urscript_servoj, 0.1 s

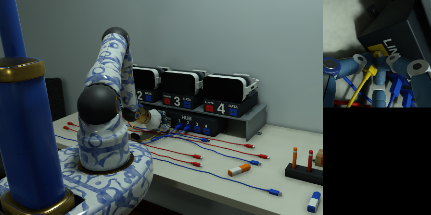R joints -33 62 -2 105 38 -49 53, 638 216 30, 87 -2 -49, 22 -88 42, 6, tips 0 -13 144, 4 3 141, -11 10 146. Torso joints 573. Base. Camera -518 -651 612, 75 57 -33, 59 -81 -6
servoj([-0.5715, 1.0766, -0.0281, 1.8370, 0.6601, -0.8516, 0.9243])
rq_move(245)
set_thumb([0.000, -0.013, 0.144])
set_index([0.004, 0.003, 0.141])
set_middle([-0.011, 0.010, 0.146])
set_torso([0.573])
set_base([0.000, 0.000, 0.0000])

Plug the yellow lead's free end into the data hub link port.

servoj([-0.5691, 1.0871, -0.0289, 1.8217, 0.6590, -0.8455, 0.9217])
rq_move(251)
set_thumb([0.000, 0.003, 0.137])
set_index([-0.009, -0.006, 0.131])
set_middle([0.012, -0.006, 0.129])
